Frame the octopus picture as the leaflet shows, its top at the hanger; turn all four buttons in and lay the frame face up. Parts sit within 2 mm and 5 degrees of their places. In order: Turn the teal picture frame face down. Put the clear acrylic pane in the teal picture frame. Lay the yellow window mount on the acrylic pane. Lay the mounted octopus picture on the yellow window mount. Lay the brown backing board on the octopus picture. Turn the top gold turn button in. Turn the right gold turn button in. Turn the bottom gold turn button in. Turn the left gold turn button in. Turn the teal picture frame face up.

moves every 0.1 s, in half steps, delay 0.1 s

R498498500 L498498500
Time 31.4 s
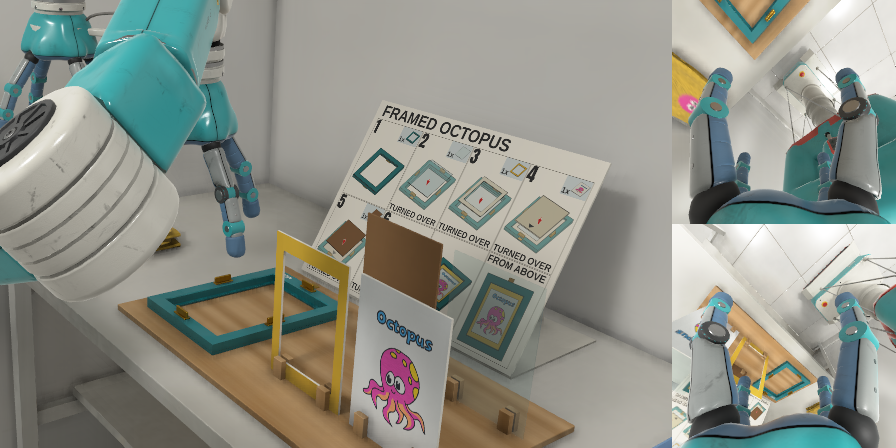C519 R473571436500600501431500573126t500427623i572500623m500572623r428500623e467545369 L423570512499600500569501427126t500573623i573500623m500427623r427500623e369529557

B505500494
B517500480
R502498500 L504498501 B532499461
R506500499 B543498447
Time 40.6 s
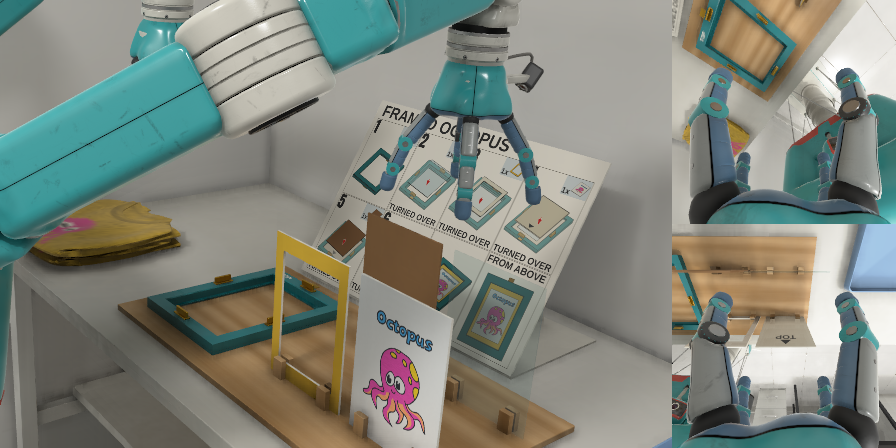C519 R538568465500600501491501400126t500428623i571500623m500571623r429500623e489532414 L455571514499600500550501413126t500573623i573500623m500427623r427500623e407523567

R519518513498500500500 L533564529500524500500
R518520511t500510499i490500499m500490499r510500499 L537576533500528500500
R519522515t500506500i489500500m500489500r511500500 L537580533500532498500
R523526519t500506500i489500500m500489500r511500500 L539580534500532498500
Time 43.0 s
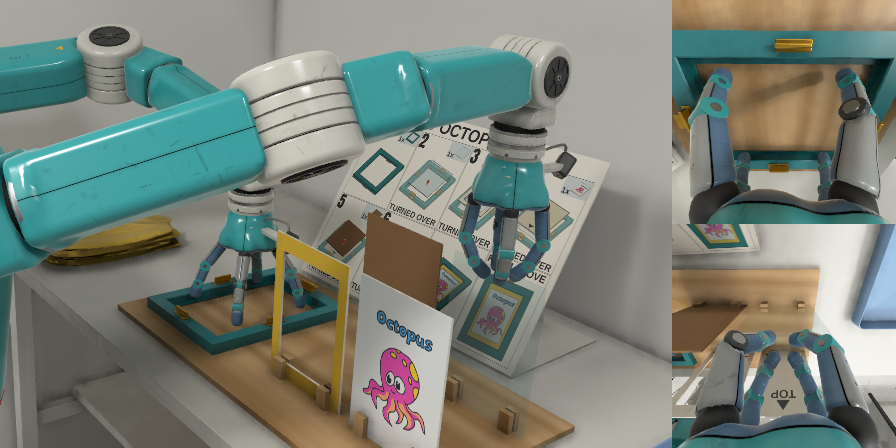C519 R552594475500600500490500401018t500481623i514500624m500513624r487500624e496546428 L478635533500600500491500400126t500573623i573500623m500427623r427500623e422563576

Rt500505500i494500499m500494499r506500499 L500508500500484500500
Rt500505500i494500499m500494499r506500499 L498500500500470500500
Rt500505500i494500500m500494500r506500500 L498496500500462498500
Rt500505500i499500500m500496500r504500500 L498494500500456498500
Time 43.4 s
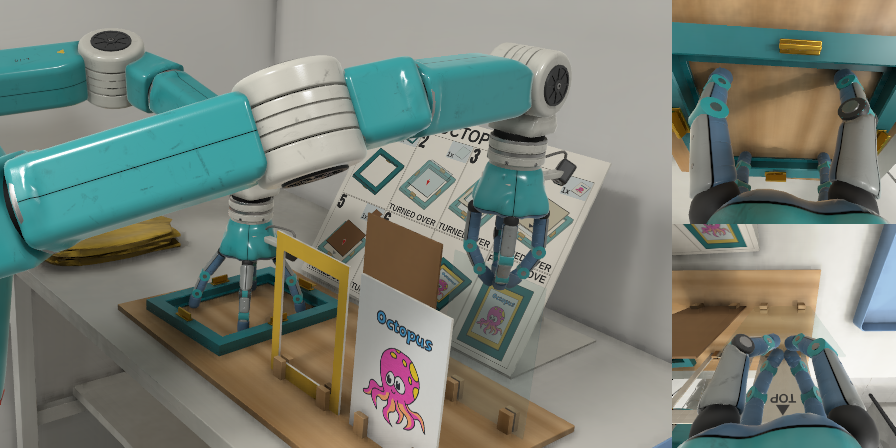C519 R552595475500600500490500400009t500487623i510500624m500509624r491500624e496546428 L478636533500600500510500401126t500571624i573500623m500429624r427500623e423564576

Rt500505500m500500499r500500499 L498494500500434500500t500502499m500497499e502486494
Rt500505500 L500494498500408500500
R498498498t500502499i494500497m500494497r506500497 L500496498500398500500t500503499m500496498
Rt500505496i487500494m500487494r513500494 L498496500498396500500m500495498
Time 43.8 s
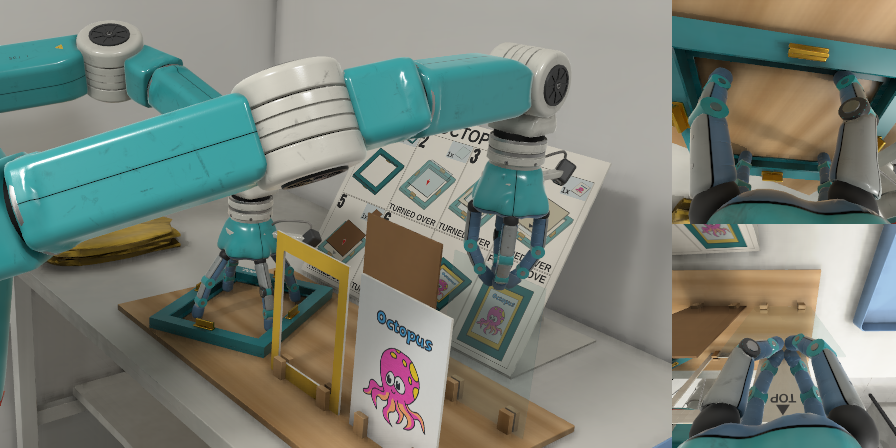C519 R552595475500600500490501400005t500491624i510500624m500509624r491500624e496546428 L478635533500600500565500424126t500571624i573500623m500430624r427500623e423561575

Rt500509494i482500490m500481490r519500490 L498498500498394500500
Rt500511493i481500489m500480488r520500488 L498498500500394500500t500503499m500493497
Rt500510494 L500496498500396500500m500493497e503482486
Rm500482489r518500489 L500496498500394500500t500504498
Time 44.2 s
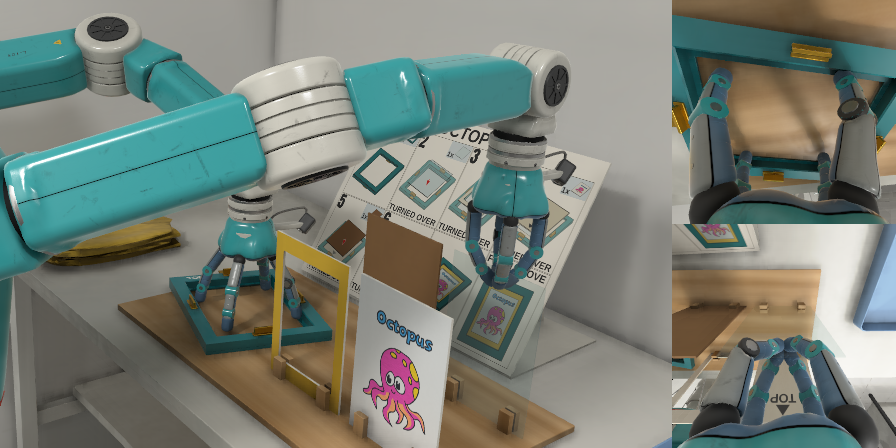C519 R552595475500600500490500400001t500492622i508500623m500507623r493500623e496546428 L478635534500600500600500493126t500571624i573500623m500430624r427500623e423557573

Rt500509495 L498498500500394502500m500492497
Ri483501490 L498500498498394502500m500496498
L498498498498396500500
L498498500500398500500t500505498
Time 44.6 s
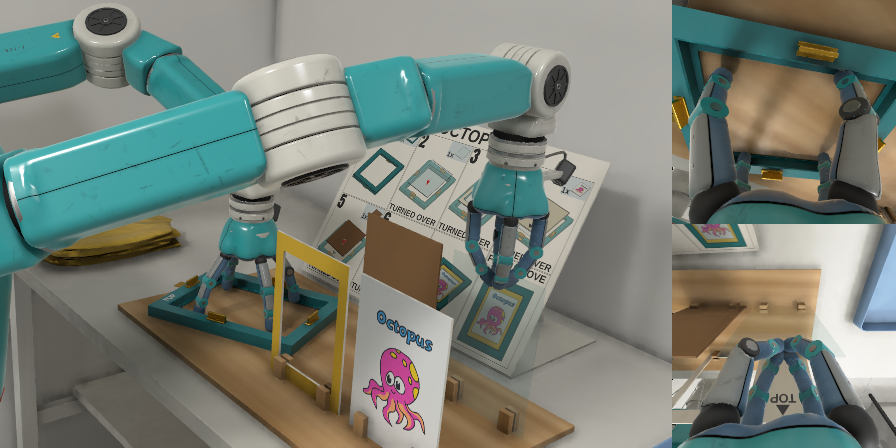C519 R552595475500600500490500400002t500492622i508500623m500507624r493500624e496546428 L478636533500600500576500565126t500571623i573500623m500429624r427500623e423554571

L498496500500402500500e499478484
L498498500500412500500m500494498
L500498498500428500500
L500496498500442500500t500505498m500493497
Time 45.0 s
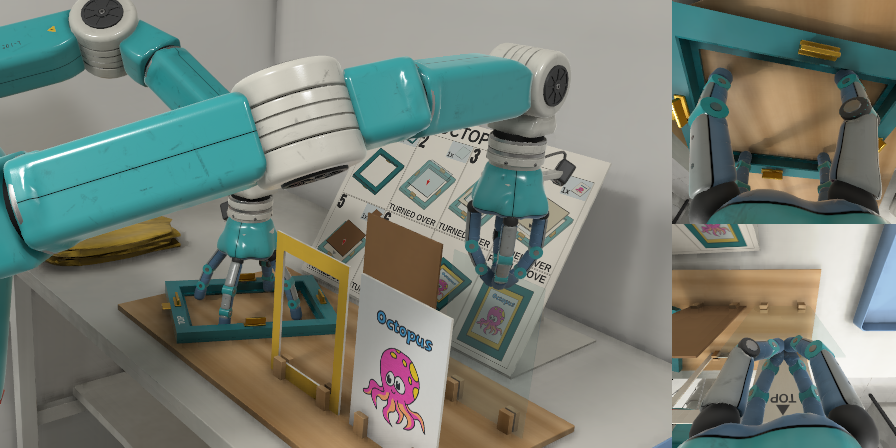C519 R552595475500600500490500400002t500492622i508500623m500507624r493500624e496546428 L478635533500600500521500598126t500572623i573500623m500430624r427500623e423550568

L498498500500456500500m500492497
L498498500500470500500
Ri483501490m499482489r518501489 L498498498500484500500
Ri483501490m499482489r518501489 Lm500492496
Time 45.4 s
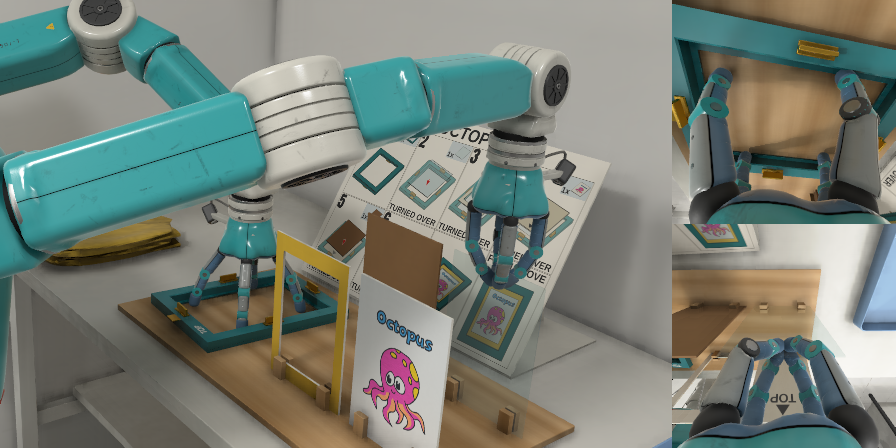C519 R552595475500600500490500400002t500492622i508500623m500507624r493500624e496546428 L478635533500600500498500600126t500572623i573500623m500429624r427500623e423549567

Ri483501490m499482489r519501489
Ri483501490m499482489r519501489 Lt500505498
Ri483502490m499482489r519502489 Lm500491496
Ri483502490m499482489r519502489
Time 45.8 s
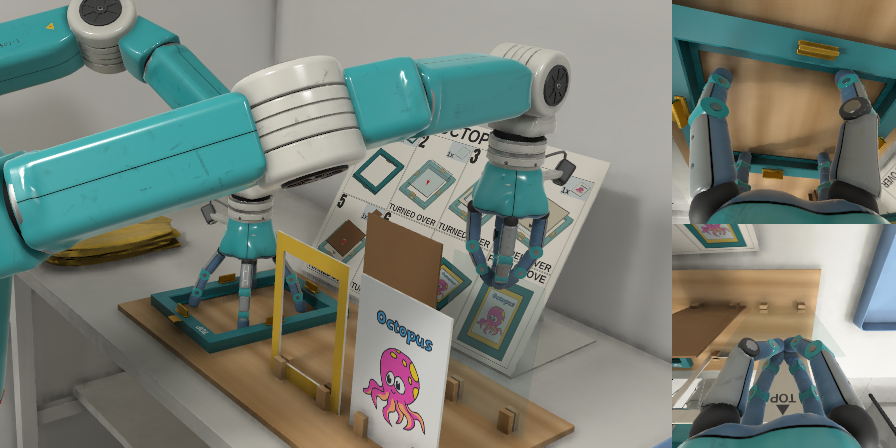C519 R552595475500600500490500400002t500492622i508500623m500507624r493500624e496546428 L478635533500600500498500600126t500572623i573500623m500429624r427500623e423549567

Ri483502490m499482489r519502488 L498496500
Ri483502490m499482489r519502488 Lm500490495
Ri483502490m499482489r519502488 L498496498t500506498
Ri483502490m499482489r519502488
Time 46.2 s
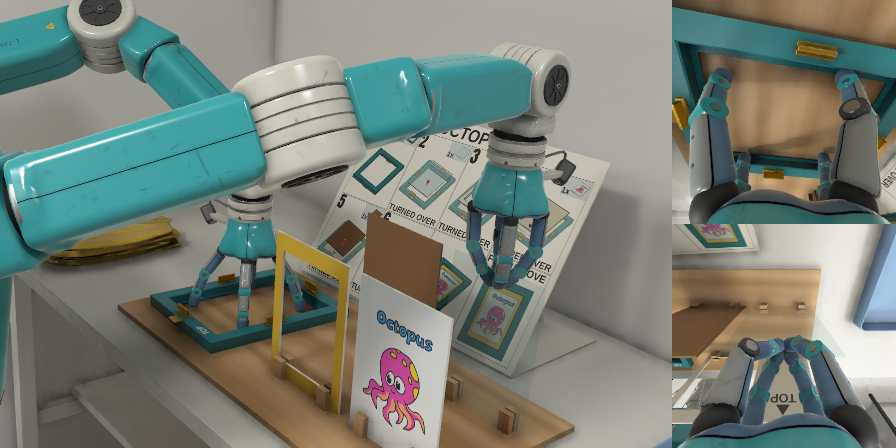C519 R552595475500600500490500400002t500492622i508500623m500507624r494500624e496546428 L478635533500600500498500600126t500574623i573500623m500426623r427500623e423549567

Ri483502490m499482489r519502488
Ri483502490m499482489r519502488
R498488500i483502490m499482489r519502488 L500494500500506500500m500495497
R498470500i483502490m499482489r519502488 L500492500500522500500t500503499m500496498
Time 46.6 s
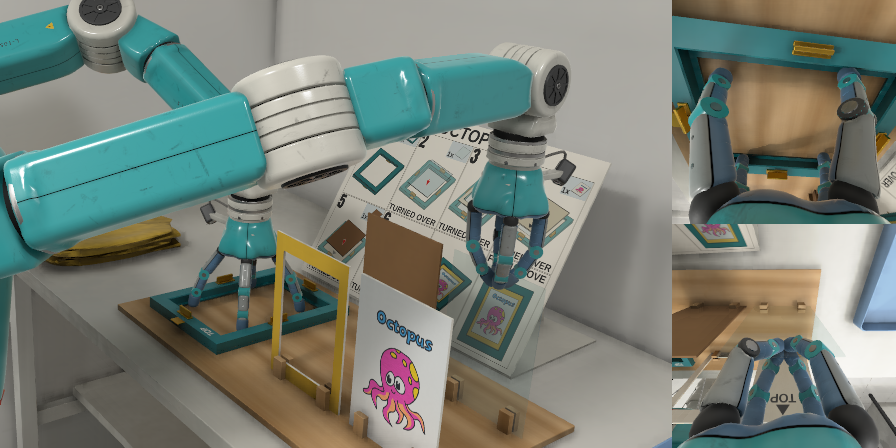C519 R552593475500600500490500400002t500492622i508500624m500507624r494500624e496546428 L478635533500600500502500600126t500577622i573500623m500422621r427500623e423549567

R494452498i483502490m499482489r519502488 L498482500500524500500t500501499
R486438495i483502490m499482489r519502488 L496468500500512500500t500497501m500503502
R466444491i483502490m499482489r519502488 L490454504t500496501m500506503
R435468487i483502490m498481489r519502488 L479446515t500496501m500506503
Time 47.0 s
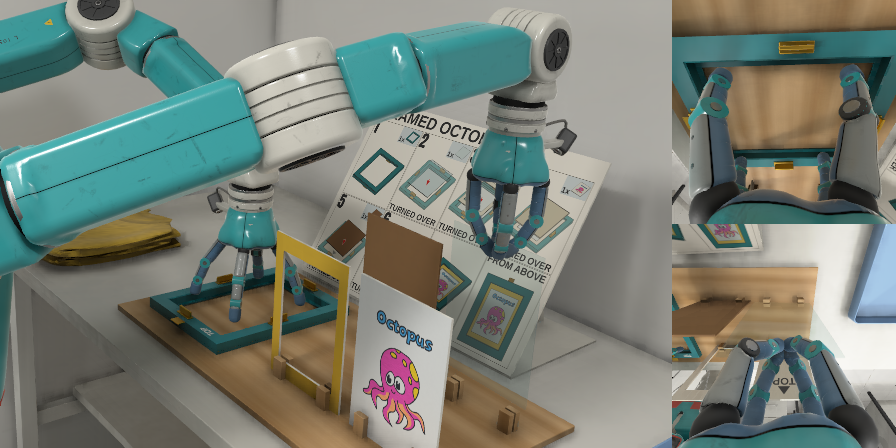C519 R547583474500600501490501400002t500492622i508500623m500507624r494500624e494541426 L477628534500600500511500599126t500574622i573500623m500424622r427500623e421546568

R418488497i483502490m498481489r519502488e481466435 L463450529
R417496527i483503490m498481489r519502488e485472473 L444464546
R424498559i483503490m498481488r519502487e490480510 L428478563
R431498577i483503490m498481488r519503487 L423482569
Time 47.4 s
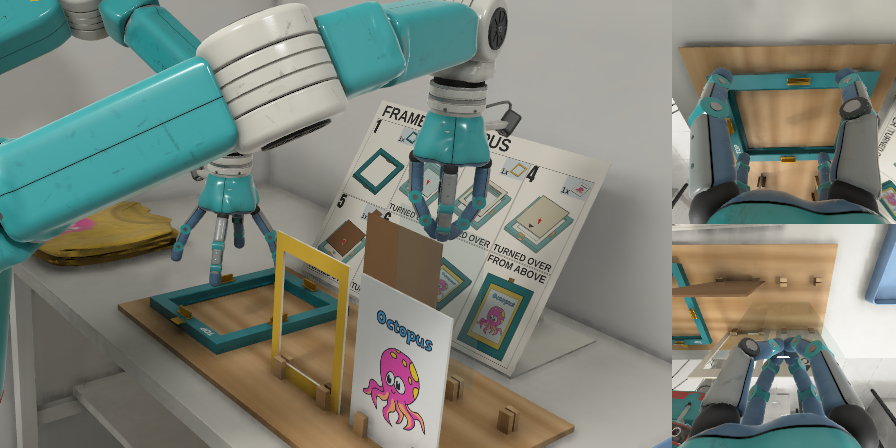C519 R530582482500600500490500400002t500492622i508500624m500507624r494500624e491535419 L464621546500600500511500599126t500572623i573500623m500426623r427500623e411537579

R435496579i483503490m498481488r519503487 L420482565
R435496577i483503490m498481488r519503488 L420482565m500501500
R435496579t500508495i483503490m498481488r519503488 L422482565
R437496581i483503490m498481488r519503488 L423482567
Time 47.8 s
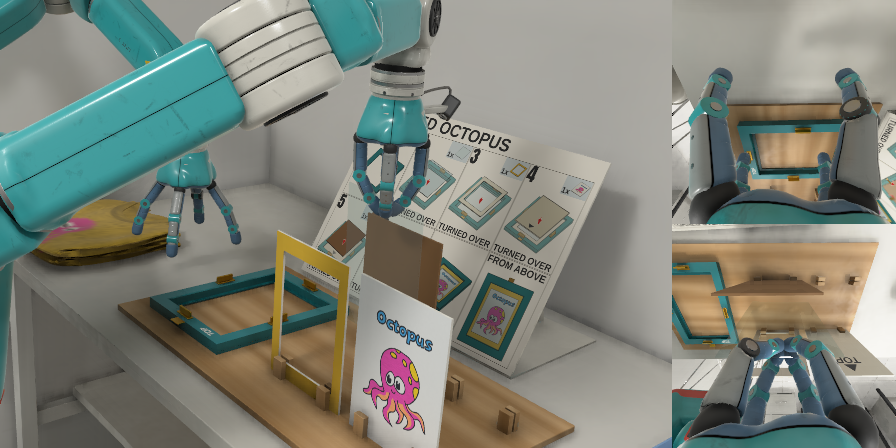C519 R516582500500600500490500400002t500492622i508500624m500507624r494500624e490533430 L447618560500600499510500599126t500572623i573500623m500427623r427500623e394531593

R437498579i483503490m498481488r519503488 L426482563
R435500577504502496500i484503490m498481488r519503488e480488555 L438484550e429490531
R435504575510500492500i484503490m498481487r519503487e478484545 L455490534
R433510573516498487500i484503490m498481487r519503487 L479492515
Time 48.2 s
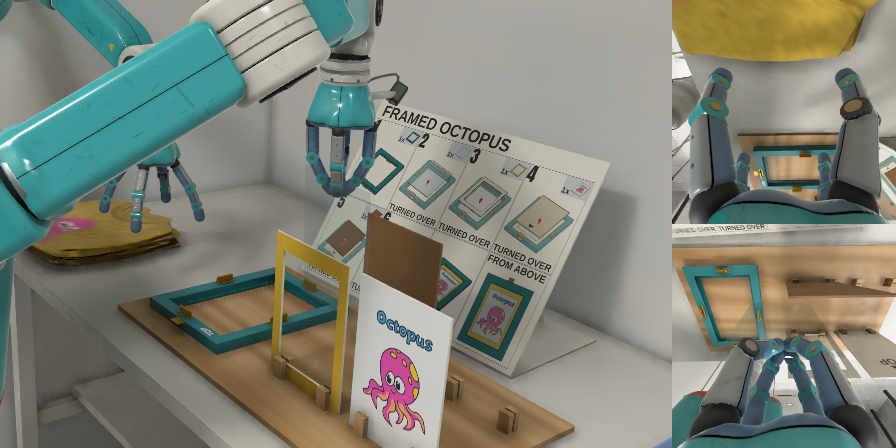C519 R502583517504600505490505401001t500491622i508500623m500506624r494500624e486530442 L435615570500600499510501599126t500572623i573500623m500427623r427500623e378530600

R433516571521500483500i484503490m498481487r519503487 L494496504
R434522565525500481500i484503490m498481488r519503488
R438520556525498481500i484503490m498481488r519503488
R450516546521498483500i484503490m498481488r519503488
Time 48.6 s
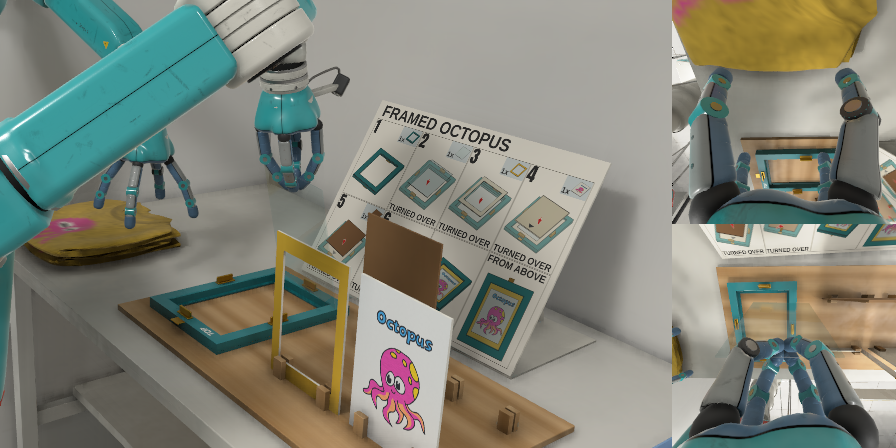C519 R488588531518596522493524403002t500491622i508500623m500506624r494500624e482527447 L435615570500600500510500599126t500572623i573500623m500427623r427500623e378530601

R465512533516500487500i484503491m498481488r519503488
R483504517510500494500i484503491m498481488r519503488
Ri484503491m498481488r519503488
Ri484503490m498481488r519503488
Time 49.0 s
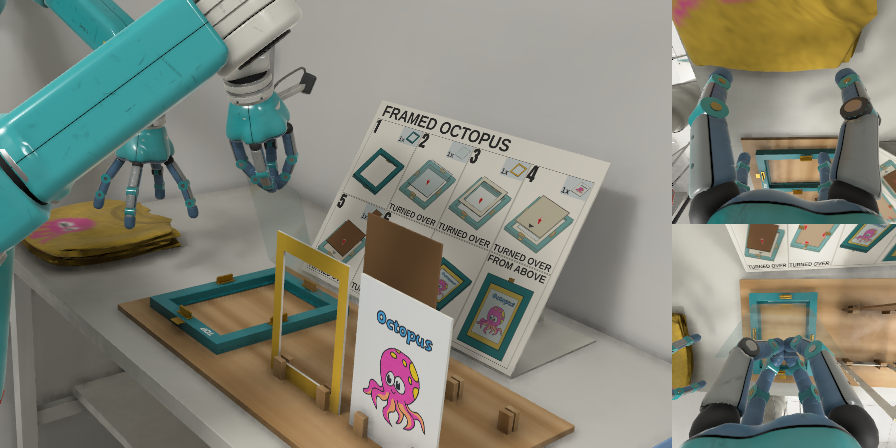C519 R485590535522594528494530405002t500491622i508500624m500506624r494500624e480526449 L435615570500600500510500599126t500572623i573500623m500427623r427500623e378530601

Ri484503490m498481488r519503488
R498500500498498498500i484503490m498481488r519503488
R496508502496494496500i484503491m498481488r519503488
R496514506496492496500i484503491m498481488r519503488
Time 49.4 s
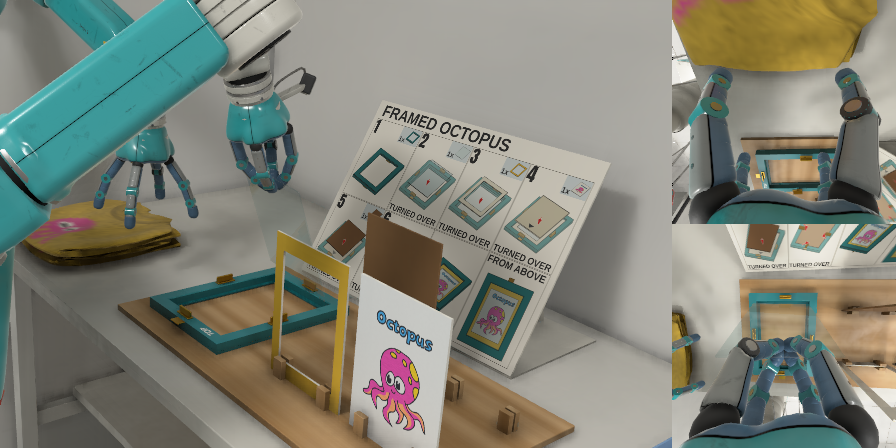C519 R485591535523594526497528404002t500491622i508500624m500506624r494500624e480527450 L435615570500600500510500599126t500572623i573500623m500427623r427500623e378530601

R500514504498496496500i484503491m498481488r519503488
R502510500i484503490m498481488r519503488
R502504498i484503490m498481488r519503488
R502498496t499508496i484503490m498481488r519503488
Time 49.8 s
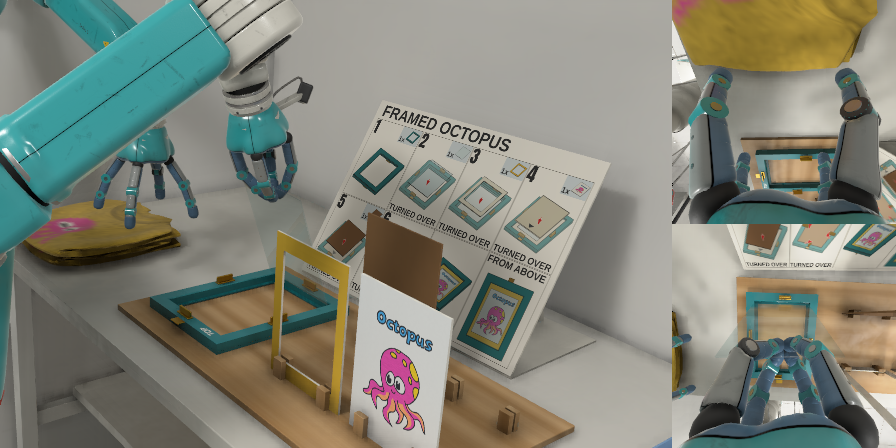C519 R486594536524594526499527404002t500491622i508500624m500506624r494500624e480528451 L435615570500600500510500599126t500572623i573500623m500427623r427500623e378530601

R502496496i484503491m498481488r519503488
R500498500498500498500i484503491m498481488r519503488e492494506
R496502506496502496500i484503490m498481487r519503487
R492506512494504494500i484503490m498481487r519503487
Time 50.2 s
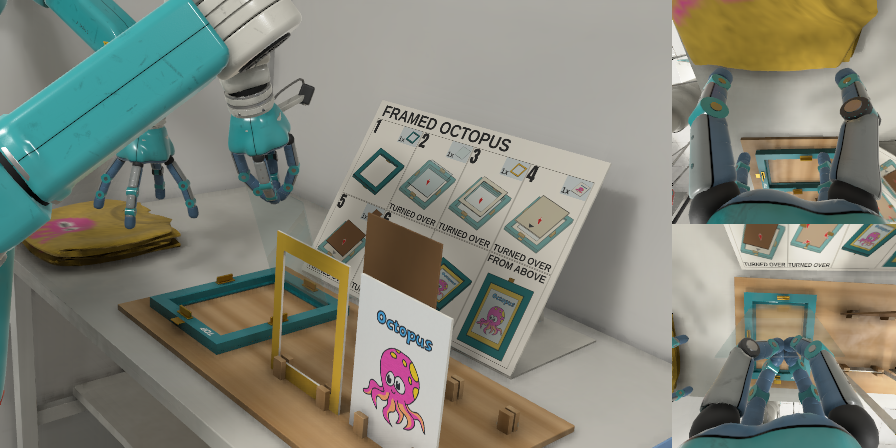C519 R486594536525594524499526403002t500491622i508500624m500506624r494500624e479527452 L435615570500600500510500599126t500572623i573500623m500427623r427500623e378530601

R492510512494504494500i484503490m498481487r519503487
R492508508496502496500i484503491m498481488r519503488
R496502504i484504491m498481488r519503488
Ri484504491m498481488r519503488
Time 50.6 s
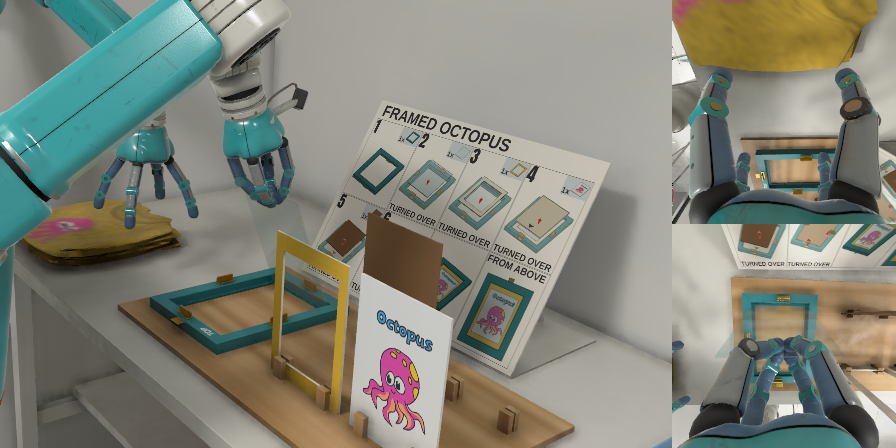C519 R485596538528594521497522403002t500491622i508500624m500506624r494500624e477528457 L435615570500600500510500599126t500572623i573500623m500427623r427500623e378530601

Ri484504490m498481487r519503487
Ri484504490m498481487r519503487
R496498498t500505497i490502494m499488493r512502493
R492502494t500501499i498500499m500498499r502500499
R484508489500498502500t500499500i501500500m500501500r499500500
R475518481502496502500t500497500i502500500m500502500r498500500
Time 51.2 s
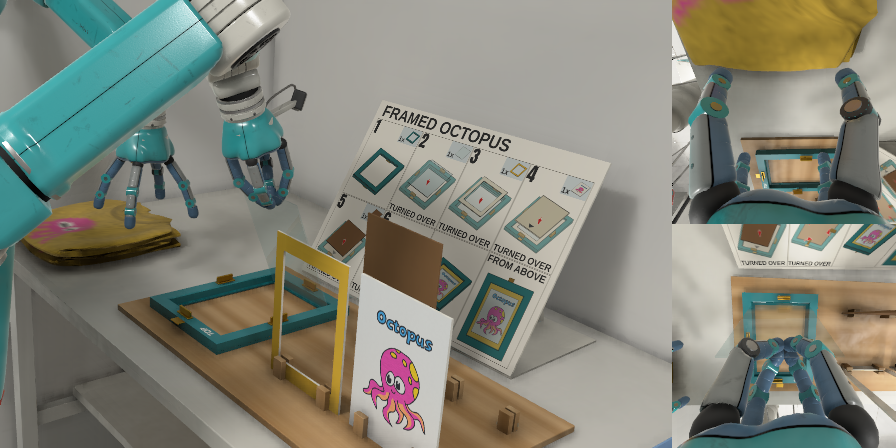C519 R484597537528594521498522403003t500491623i509500624m500508624r493500624e477527456 L435615570500600500510500599126t500572623i573500623m500427623r427500623e378530601

R469528473502494502500t500496500i503500500m500503500r497500500
R465538469502494502500t500493500i507500499m500508499r492500499
R465544467t500484500i517500499m500518498r482500498
R465548469t500479500i523500499m500524498r477500499
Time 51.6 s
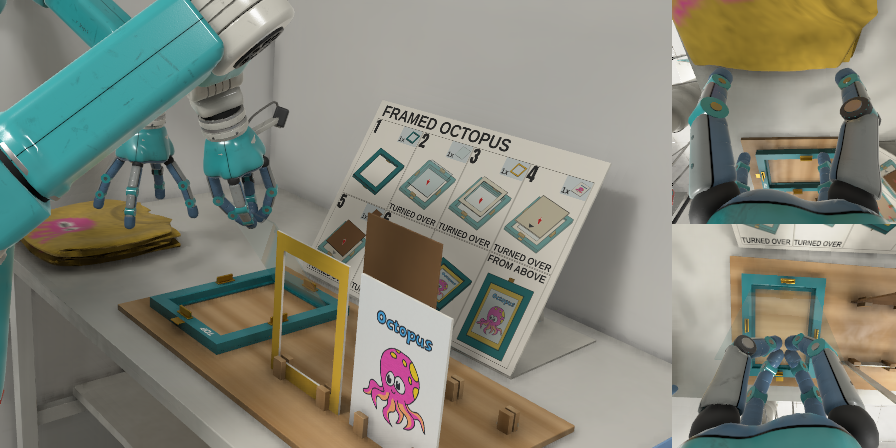C519 R476606531525594524501524403018t500483623i515500623m500515623r486500623e478527453 L435615570500600500510500599126t500572623i573500623m500427623r427500623e378530601

R467552473t500479501i523500500m500523500r477500500
R473554477t500488500i515500500m500515500
R477552481r492500500e499508516
R483548485e499510518
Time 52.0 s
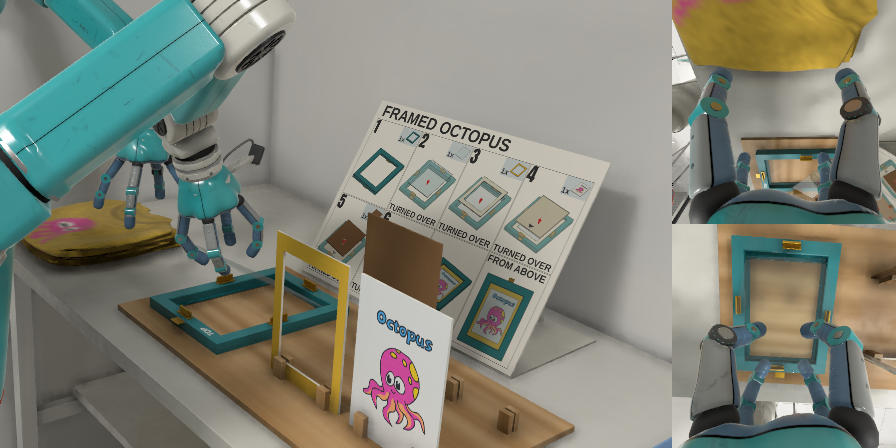C519 R470618526525594524501524403059t500464623i536500623m500536623r464500623e478529456 L435615570500600500510500599126t500572623i573500623m500427623r427500623e378529601

R488540488m500501500e501512516
R492534492
R494526494
R494520496
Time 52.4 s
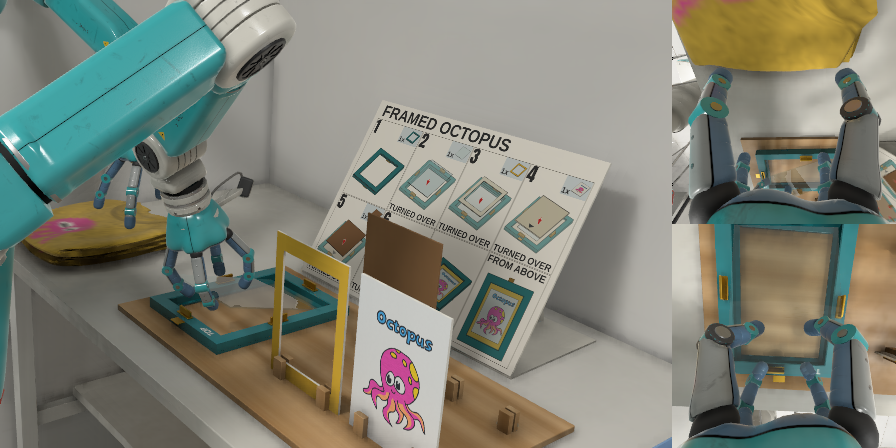C519 R468626524525594523501524403060t500464623i537500623m500537623r463500623e479532459 L435615570500600500510500599126t500572623i573500623m500427623r427500623e378529601

R494512500
R494504506
R494498512
R496496510
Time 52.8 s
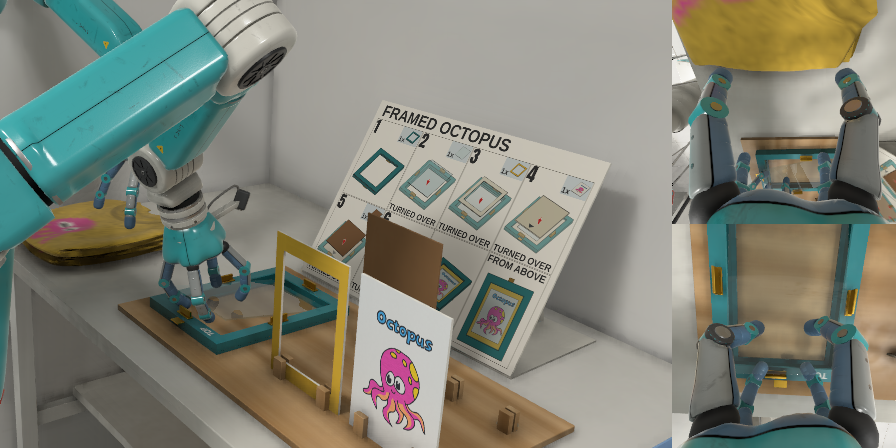C519 R467629526525594523501524403060t500464623i537500623m500537623r463500623e478533462 L435615570500600500510500599126t500572623i573500623m500427623r427500623e378529601

R498496506
R496498498
R492498492m500499500
R488496490
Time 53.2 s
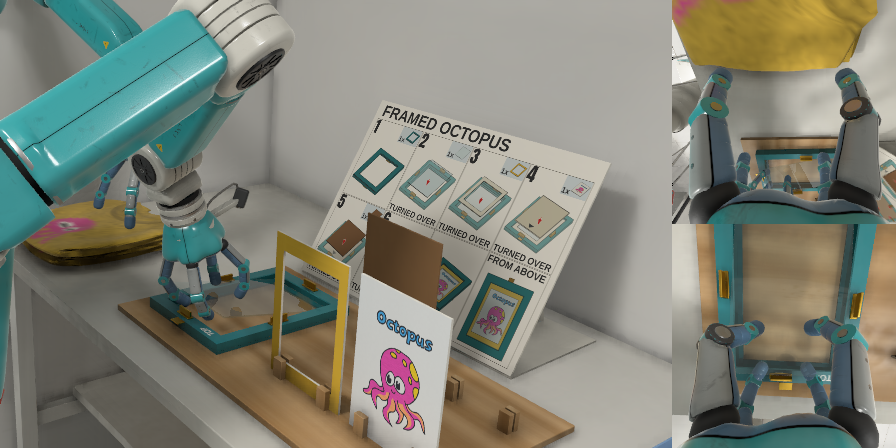C519 R467629526525594523501524403060t500464623i537500623m500537623r463500623e478533462 L435615570500600500510500599126t500572623i573500623m500427623r427500623e378529601

R486494489
R485492487
R488482488
R492460494
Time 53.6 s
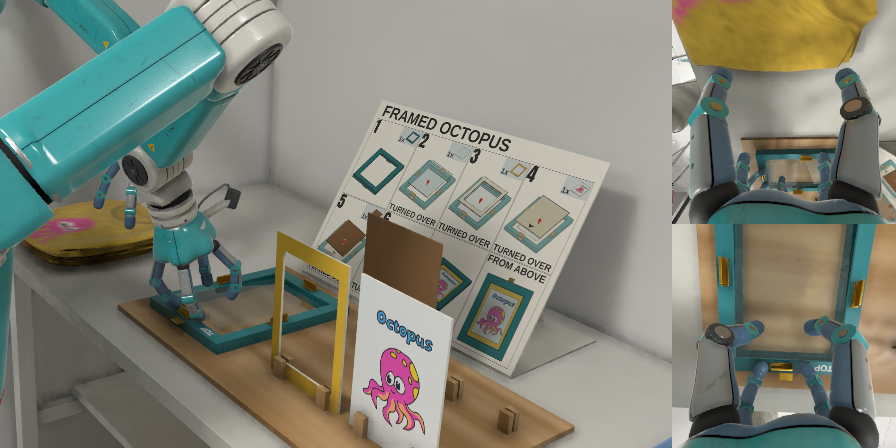C519 R464628524525594523501524403060t500464623i537500623m500537623r463500623e477531461 L435615570500600500510500599126t500572623i573500623m500427623r427500623e378529601

R496448498e491470478
R498452500
R500466500
R500484498
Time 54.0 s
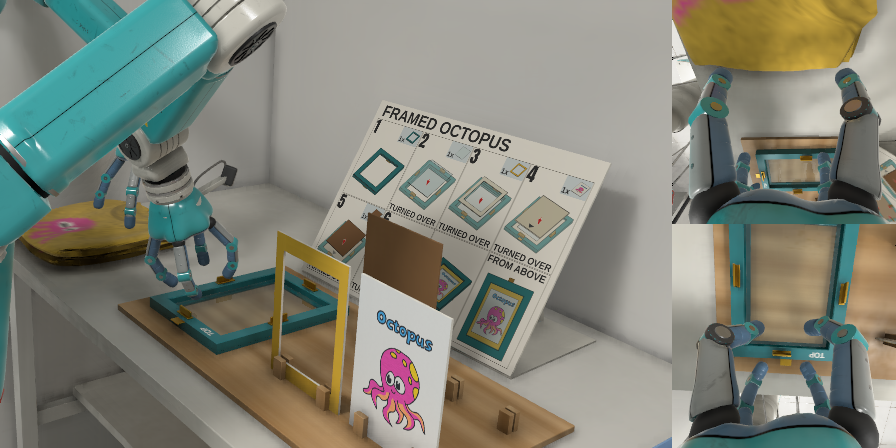C519 R463618523525594524501524403060t500464623i537500623m500537623r463500623e476526457 L435615570500600500510500599126t500572623i573500623m500427623r427500623e378529601

hold
R498496500
hold
R502490494500500502500t500506500i494500500m500494500r506500500
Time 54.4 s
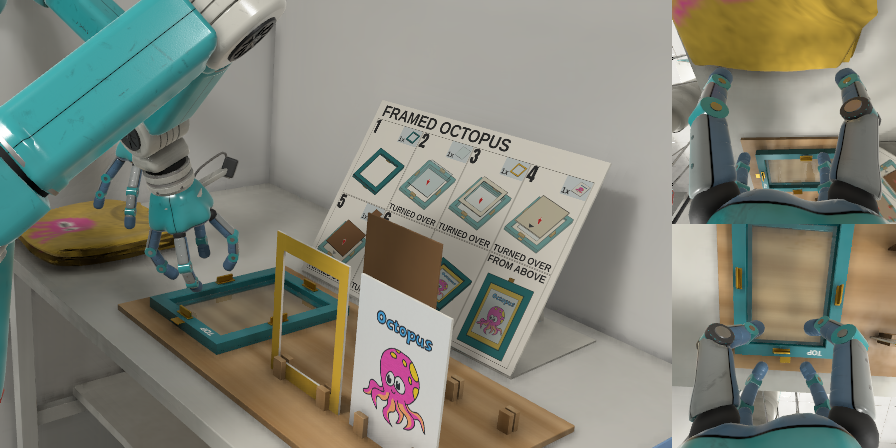C519 R463617523525594523501524403060t500464623i537500623m500537623r463500623e476526456 L435615570500600500510500599126t500572623i573500623m500427623r427500623e378529601

R513470483498500504500t500502500i497500500m500497500r503500500
R525448471494502506500t500511498i483500496m500484496r517500496
R534428461492502508500t500504500i496500500m500496500r504500500
R538418454492502510500t500504501i496500501m500496501r504500501
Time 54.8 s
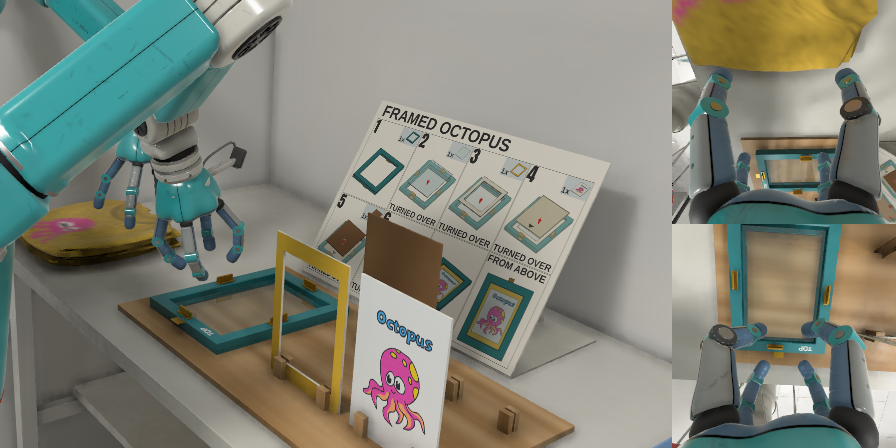C519 R469607518521596520499521402041t500472622i526500621m500527621r474500621e479523445 L435615570500600500510500599126t500572623i573500623m500427623r427500623e378529601

R542414452490504510500t500500501i500500501m500500501r500500501
R544414452490504510500t500512495i482500493m500482493r518500493
R546418448488502510500t500503499i496500499m500496499r504500499
R552428442488502512500t500510497i486500495m500486495r514500495e502496438
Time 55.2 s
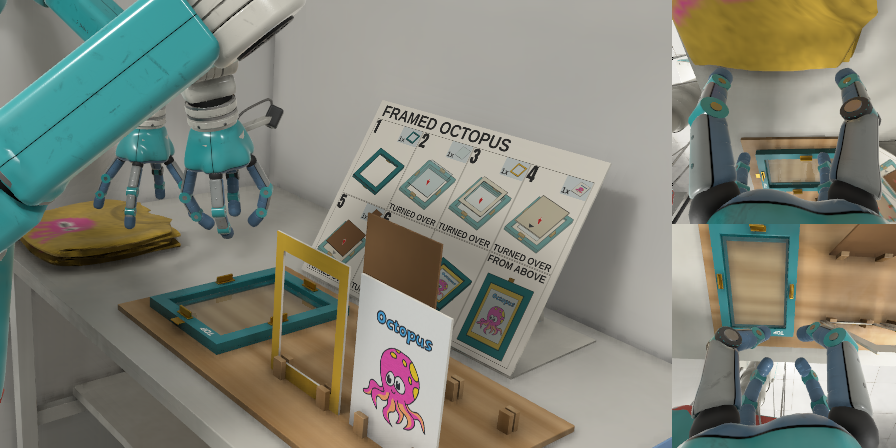C519 R477591508514598514496515401030t500477621i520500620m500521620r480500620e482522429 L435615570500600500510500599126t500572623i573500623m500427623r427500623e378529601

R557446434488504512500t500495503i509500504m500509504r491500504
R563466427488504510500i508500503m500508503r492500503
R569488423490502510500
R565500427490502510500
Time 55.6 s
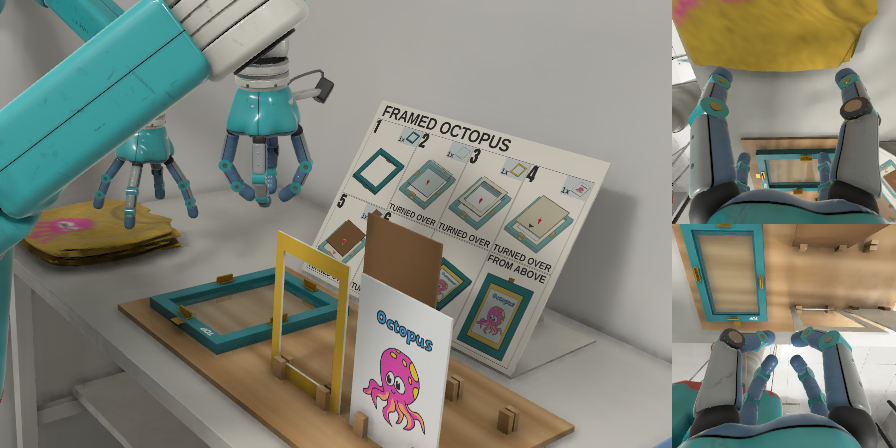C519 R493581491505600505493505400037t500474623i525500623m500525623r475500623e484524415 L435615570500600500510500599126t500572623i573500623m500427623r427500623e378529601

R554502438490502508500
R538500456494502504500
R517498479
R504498494
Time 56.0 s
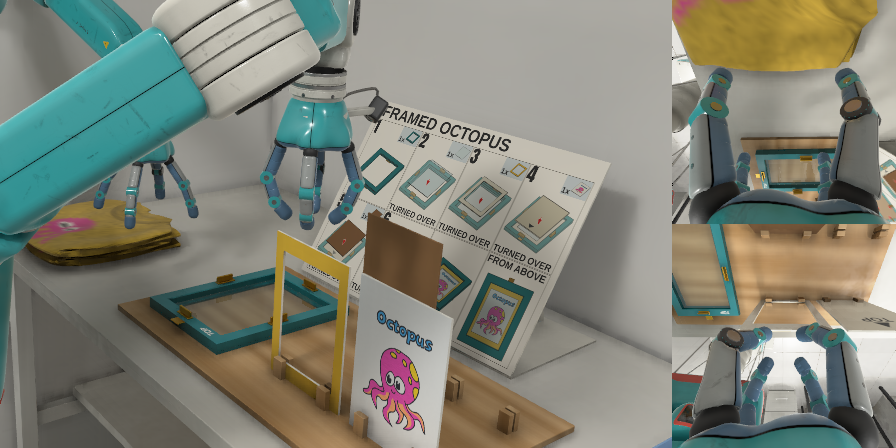C519 R501582481500600501491501400039t500474623i526500623m500527623r474500623e485528409 L435615570500600500510500599126t500572623i573500623m500427623r427500623e378529601

hold
hold
R498510500t500505500i495500500m500495500r505500500
R498524502e502502504
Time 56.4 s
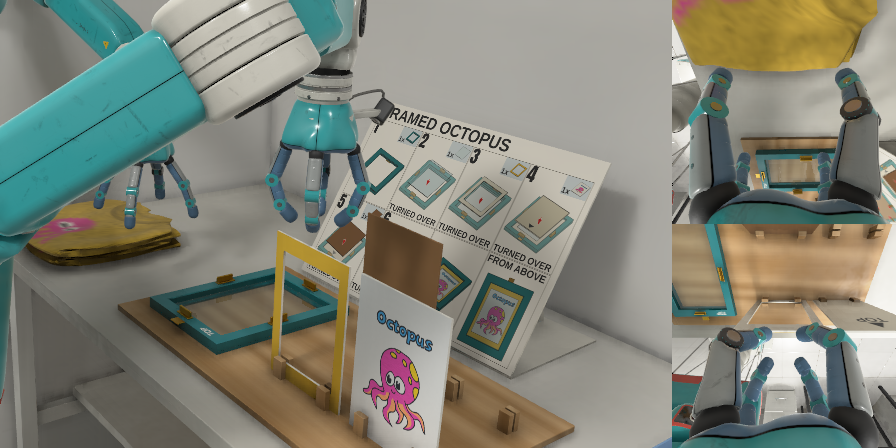C519 R501584481501600501491501400036t500476623i525500623m500525623r475500623e486528409 L435615570500600500510500599126t500572623i573500623m500427623r427500623e378529601

R498534502t500505500e504504506
R498536502t500505500i495500500m500495500r505500500
R498534502t500505500i495500500m500495500r505500500
R498528502t500505500i495500500m500495500r505500500
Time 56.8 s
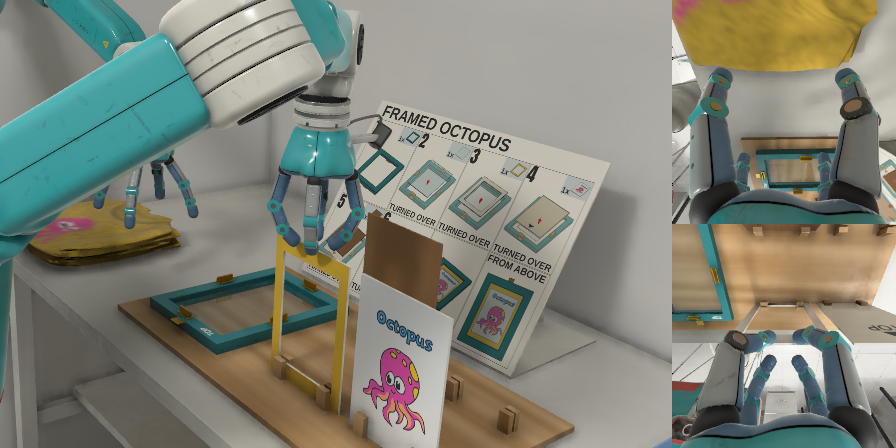C519 R502592482501600500491501400024t500482623i519500623m500519623r481500623e487530410 L435615570500600500510500599126t500572623i573500623m500427623r427500623e378529601

R498520500t500505500i495500500m500495500r505500500
R498512498t500505500i495500500m500495500r505500500
R498504498t500505500i495500500m500495500r505500500
Rt500505500i495500500m500495500r505500500
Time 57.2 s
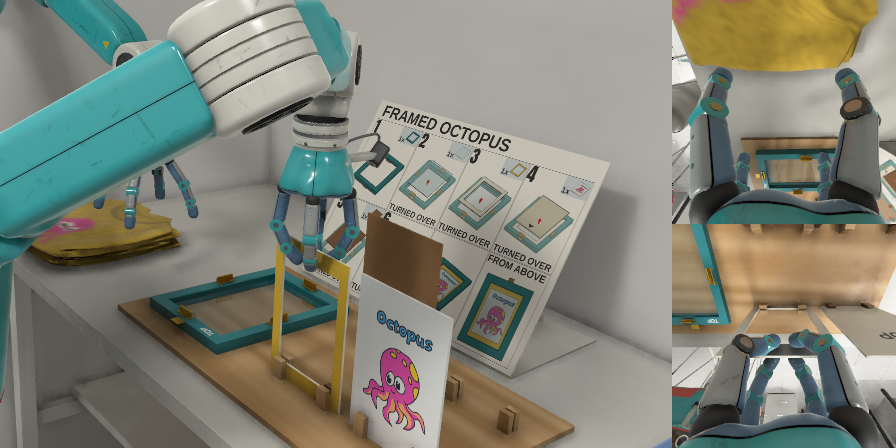C519 R502595482501600501491501400015t500487623i515500623m500515623r485500623e488531410 L435615570500600500510500599126t500572623i573500623m500427623r427500623e378529601

R498498500t500505500i495500500m500495500r505500500
Rt500505500i495500500m500495500r505500500
Rt500505500i494500500m500494500r506500500
Rt500500499i494500500m500499500r501500500
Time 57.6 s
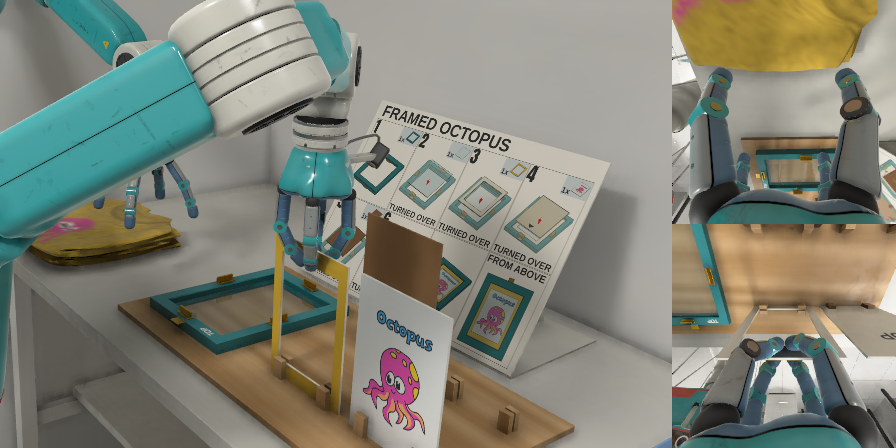C519 R501595482501600501491501400006t500491624i510500624m500511624r490500624e488531410 L435615570500600500510500599126t500572623i573500623m500427623r427500623e378529601

Rr500500499
Rt500506496i493500495m500492495r509500495
Rt500511495i488500492m500485492r515500492
Rt500514493i484500489m500481489r519500489
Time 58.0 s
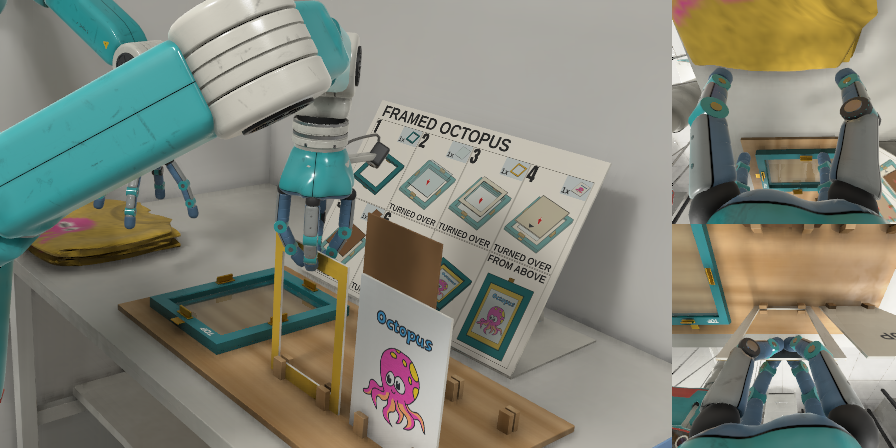C519 R501595482501600501491501400003t500492623i508500623m500509623r491500623e488531410 L435615570500600500510500599126t500572623i573500623m500427623r427500623e378529601

R498494498
R498478498i484500490
R498460502m500484490
R496446512502500498500
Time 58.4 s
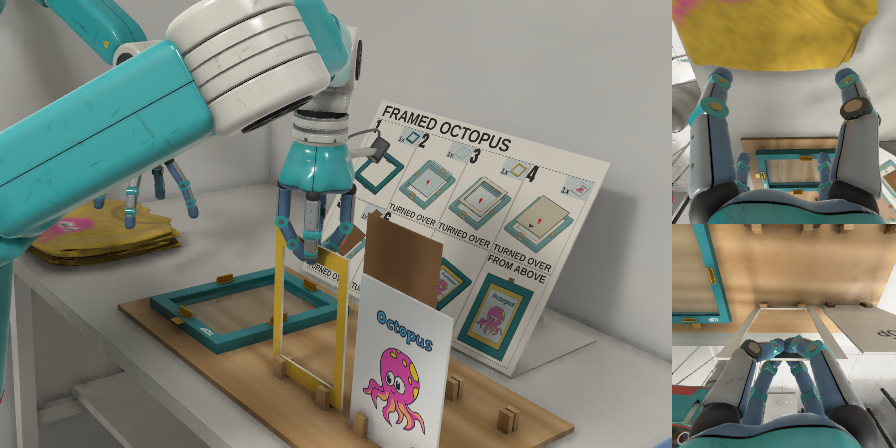C519 R501590482501600501491501400002t500493623i508500623m500509623r491500623e487530410 L435615570500600500510500599126t500572623i573500623m500427623r427500623e378529601

R491442526504500496500
R482464557508500494500e489478538
R473494585514500489500e494482558
R470508599516498487500e497488568
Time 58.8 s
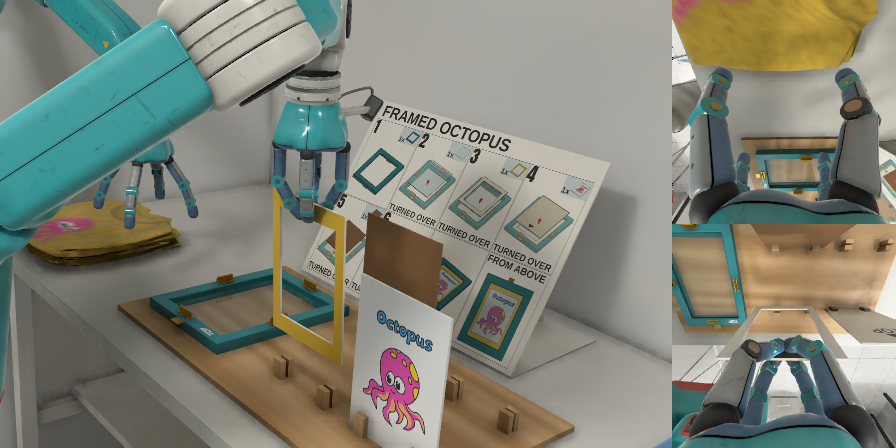C519 R497584497507599508492509401002t500493623i508500623m500509623r491500623e485526418 L435615570500600500510500599126t500572623i573500623m500427623r427500623e378529601

R468510599516498487500e495492572
R468510599516500487500e491496574
R470510599516500487500e489498574
R470510599516498487500e485498575
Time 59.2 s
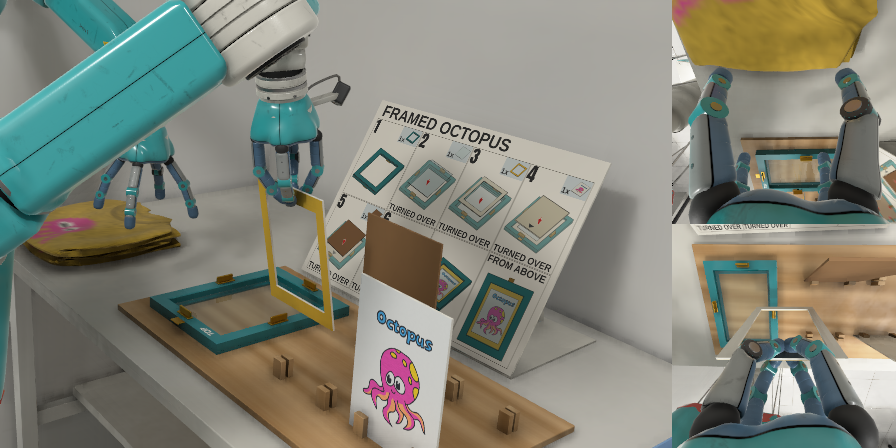C519 R492587517515597518494519402002t500493623i508500623m500509623r491500623e483525435 L435615570500600500510500599126t500572623i573500623m500427623r427500623e378530601

R470510595516498487500e481500575
R473508581514498489500e480504563
R478506563512500492500e484504549
R489502532e491502524
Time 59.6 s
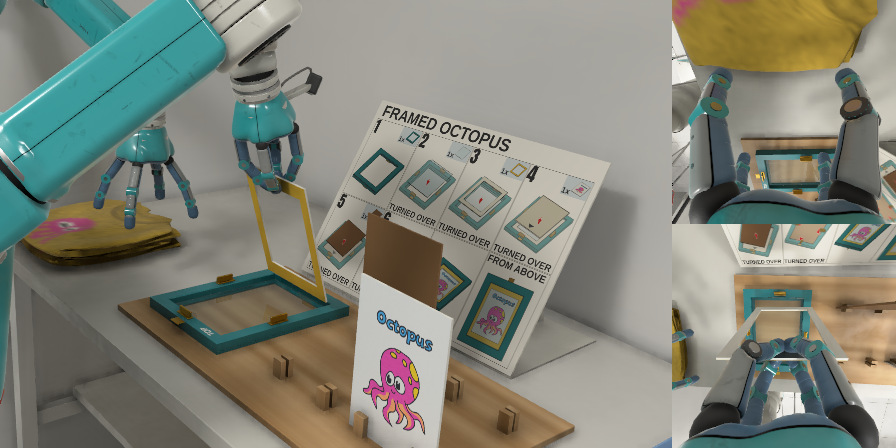C519 R486589536522594527496529404002t500493623i508500623m500508623r491500623e479525449 L435615570500600500510500599126t500572623i573500623m500427623r427500623e378530601

R496498508
hold
Rt500511494i484499489m499484491r517499490
R498498500502498500500
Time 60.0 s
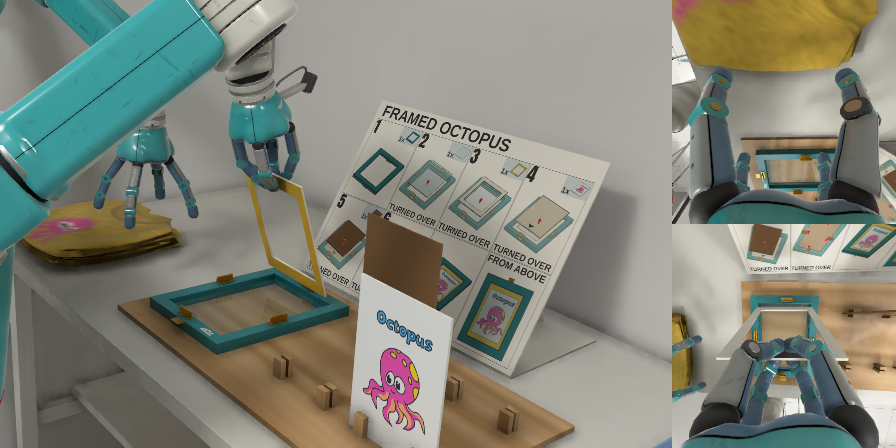C519 R486590536522593528496529404002t500493623i508500623m500508623r491500623e479525450 L435615570500600500510500599126t500572623i573500623m500427623r427500623e378530601

R502504502504498502500
R504512504504500504500
R504514504
R502512502
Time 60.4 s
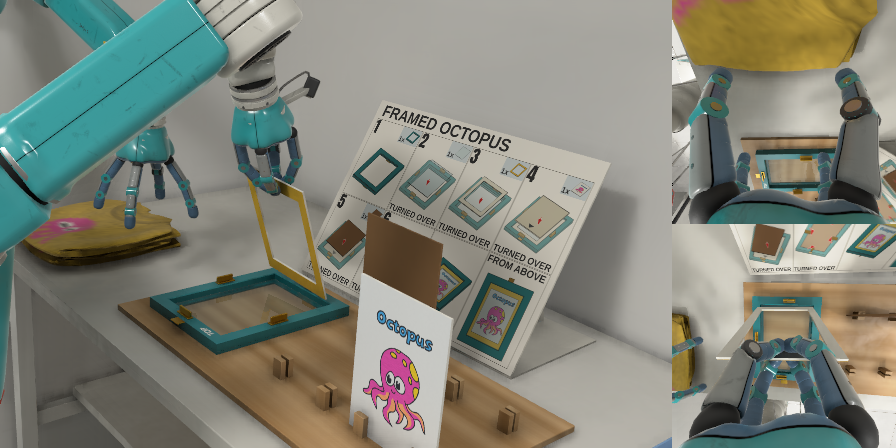C519 R487592537520593530496531405002t500493623i507500623m500508623r492500623e480527450 L435615570500600500510500599126t500572623i573500623m500427623r427500623e378530601

R502506498
R502500496
R502498496i484499489r516499490
R502498498i484499489r516499490
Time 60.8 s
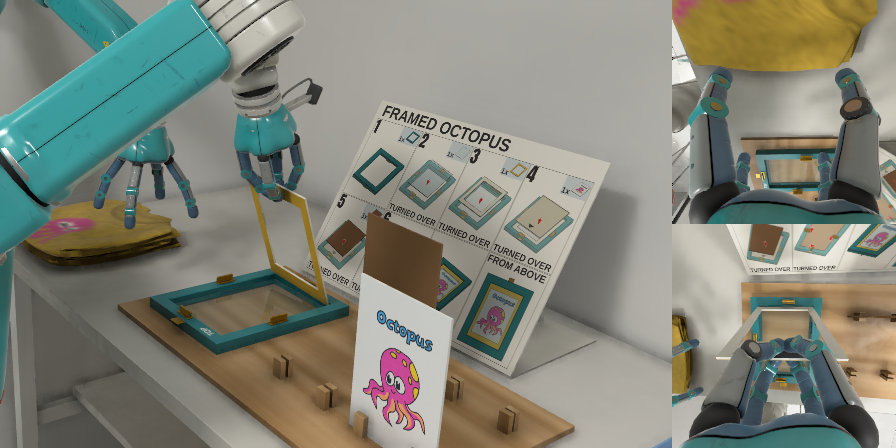C519 R487593537520593530496531405002t500493623i507500623m500508623r491500623e481528450 L435615570500600500510500599126t500572623i573500623m500427623r427500623e378529601

R498502504496502496500i484499490m499484491r516499491
R492504510494502494500i484499490m499484491r516499491
R490506512494502494500i484499490m499484491r516499491
R492506510496502494500i484499490r517499490
